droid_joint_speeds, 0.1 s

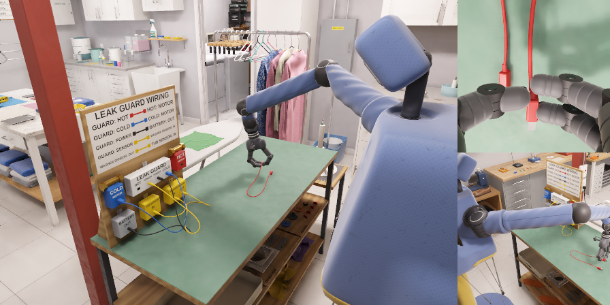R joints 109 47 -135 78 -76 17 103, 778 -597 50, -21 -14 -97, 95 23 -24, 2, tips 0 -15 159, 15 6 160, -15 13 160. Torso joints 691. Base. Camera -22 801 843, 54 -74 -40, -81 -58 -2

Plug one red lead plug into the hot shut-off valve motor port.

[0.09, 0.10, 0.06, 0.27, 0.10, -0.19, 0.04, 1.00, 0.000, 0.000, 0.000, 0.000, 0.000, 0.000, 0.000, 0.000, 0.000, 0.000, 0.000, 0.000, 0.00]
